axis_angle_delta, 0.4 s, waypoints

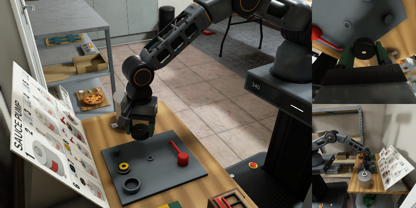R 644 -57 81, 1 0 -100, 77 -63 1, 57. Camera 911 534 577, -40 -74 -54, -87 49 -2

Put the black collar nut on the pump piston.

position: -1.4 -5.3 9.5; rotation: -0.01 0.03 1.00 24.6; gripper: 4.7
